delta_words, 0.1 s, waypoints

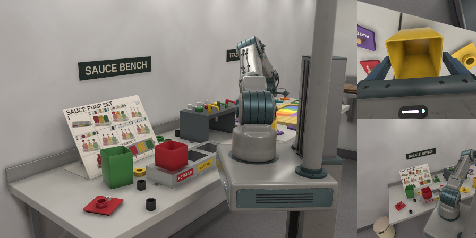R 451 445 1700, 0 100 0, -39 0 -92, 110. Base. Camera 564, 0 25 97, 100 1 0

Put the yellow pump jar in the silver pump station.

R down 11 tipaway 0
